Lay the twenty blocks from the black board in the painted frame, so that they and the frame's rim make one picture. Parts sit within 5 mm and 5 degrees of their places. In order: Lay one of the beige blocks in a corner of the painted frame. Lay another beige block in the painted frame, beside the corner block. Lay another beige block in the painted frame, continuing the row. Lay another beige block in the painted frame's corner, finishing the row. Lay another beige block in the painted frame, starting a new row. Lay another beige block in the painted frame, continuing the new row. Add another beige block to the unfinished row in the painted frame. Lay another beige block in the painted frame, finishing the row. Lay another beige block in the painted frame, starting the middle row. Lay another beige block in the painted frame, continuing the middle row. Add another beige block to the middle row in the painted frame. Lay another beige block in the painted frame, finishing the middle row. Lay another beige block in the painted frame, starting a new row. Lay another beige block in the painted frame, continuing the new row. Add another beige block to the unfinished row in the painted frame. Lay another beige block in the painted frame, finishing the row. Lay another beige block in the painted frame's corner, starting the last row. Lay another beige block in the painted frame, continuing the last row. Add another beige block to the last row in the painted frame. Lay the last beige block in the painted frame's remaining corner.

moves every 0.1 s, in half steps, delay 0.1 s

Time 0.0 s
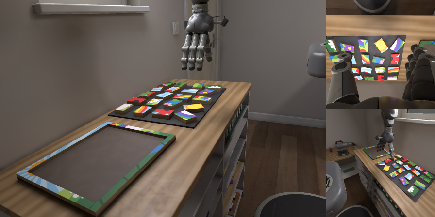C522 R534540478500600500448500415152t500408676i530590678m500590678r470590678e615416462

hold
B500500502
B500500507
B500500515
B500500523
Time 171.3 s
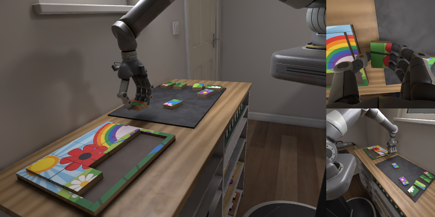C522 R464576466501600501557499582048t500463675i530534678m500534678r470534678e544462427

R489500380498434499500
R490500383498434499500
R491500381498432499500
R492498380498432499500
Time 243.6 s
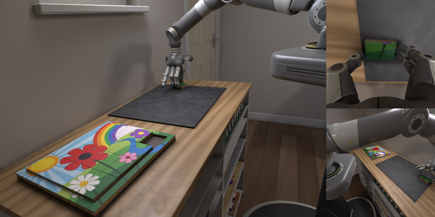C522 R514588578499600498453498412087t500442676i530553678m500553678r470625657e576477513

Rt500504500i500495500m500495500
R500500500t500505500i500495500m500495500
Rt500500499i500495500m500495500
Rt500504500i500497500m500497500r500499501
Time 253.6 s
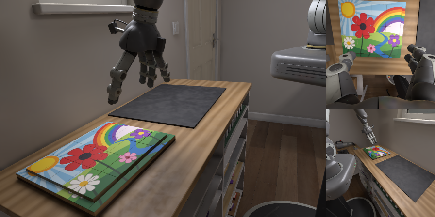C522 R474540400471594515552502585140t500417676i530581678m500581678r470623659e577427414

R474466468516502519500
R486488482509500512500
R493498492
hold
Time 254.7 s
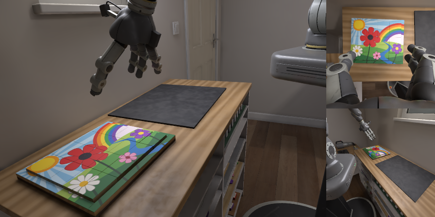C522 R469533394460588525553500585140t500417676i530581678m500581678r470624657e580428406

hold
hold
R500500500
done
